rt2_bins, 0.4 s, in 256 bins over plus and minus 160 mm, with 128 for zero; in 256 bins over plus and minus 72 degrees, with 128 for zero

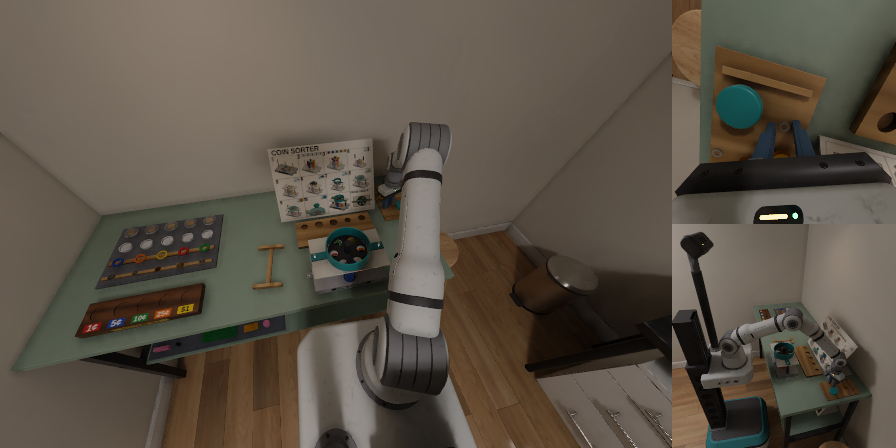R 673 -190 20, 0 0 -100, -42 91 0, 24. Base. Camera -1 139 748, 63 -9 -77, -14 -99 0

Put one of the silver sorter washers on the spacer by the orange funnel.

0 128 128 130 128 128 128 229 128 128 128
